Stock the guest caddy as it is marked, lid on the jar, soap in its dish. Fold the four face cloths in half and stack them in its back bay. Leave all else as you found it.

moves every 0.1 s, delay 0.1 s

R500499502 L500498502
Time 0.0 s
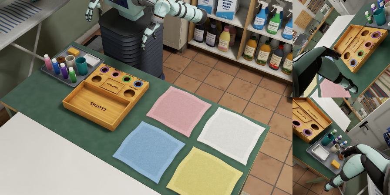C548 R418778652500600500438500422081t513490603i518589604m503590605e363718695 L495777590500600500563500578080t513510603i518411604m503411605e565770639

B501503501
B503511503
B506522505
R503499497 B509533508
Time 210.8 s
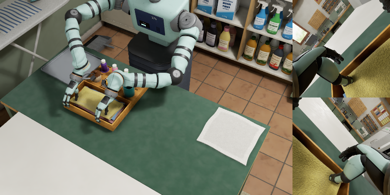C548 R396820525489598482450479416050t513508604i518571605m504570605e395758622 L437820501490598482550521584050t512492604i518429606m504429605e526792543

R501486501502500499500t500508500i500495500 L501486501502500499500t500495500m500501500
R501480502502500498500t500502500i500498500 L501480502503500498500t501488499i500506499m500504499
R502476504503500498500 L502476503503500498500t500499500i500500499m500501500
R506475508504500498500 L505475507504500497500i500501500
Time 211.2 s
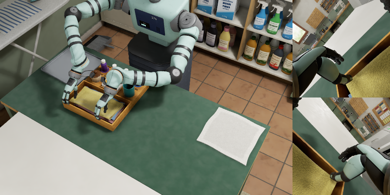C548 R396813525492599486449484415044t513512604i518568605m504569605e395752622 L437812501492599486551516585039t513484604i518433605m504432605e525788542

R510475513504500497500 L509475513504501497500i500499500
R515479521504501497500 L515479520504501497500
R519484527504501497500 L519483525504501498500
R521486530504501498500 L521487528503501498500
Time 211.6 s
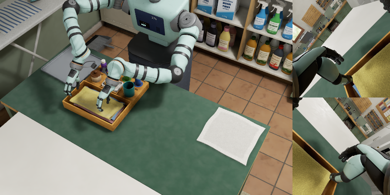C548 R402804534496600492448491415045t513511604i518568605m504569605e393744627 L442804509495600492552509585044t512489604i518432605m504432605e528787540

R522488531503502498500 L521489529503501497500e511500496
R523489532503502498500 L522489530503501497500
R523489532504501498500 L522489530503501498500
R521490529504501498500 L520490528503501498500
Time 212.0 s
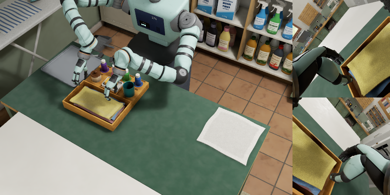C548 R411799548498600496446496416045t513511604i518568605m504569605e390737634 L451799523497600496554505584044t512489604i518432605m504432605e533787539

R519491525503501498500 L518491524503501497500
R514493519502501498500 L513493518503501498500
R509495513 L509495512
R505497507 L505497507501500499500
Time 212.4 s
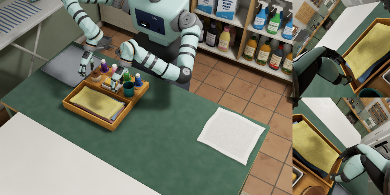C548 R417797557500600499445499417045t513511604i518568605m504569605e390733638 L457797531499600499555501583044t512489604i518432605m504432605e536784537

hold
hold
hold
B500501500
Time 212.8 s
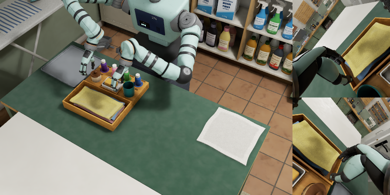C548 R417797558500600500445500417045t513511604i518568605m504569605e390733638 L457797532500600500555500583044t512489604i518432605m504432605e537784537

B499506500
B497513500
B496519500
B495525500
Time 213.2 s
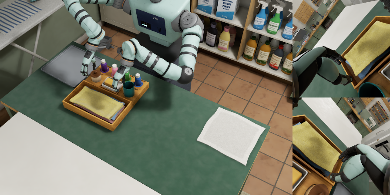C548 R421797556500600499445500417045t513511604i518568605m504569605e395733636 L461796530500600500555500583044t512489604i518432605m504432605e542784535

B494532500
B493537500
B492542500
B490547500
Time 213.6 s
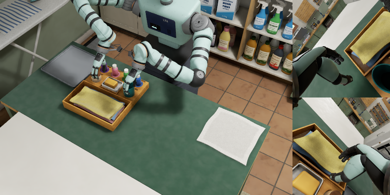C548 R437797550500600499445500417045t513511604i518568605m504569605e410733630 L477797523500600500555500583044t512489604i518432605m504432605e557784529

B489552500
B489556500
B488560500
B488563500
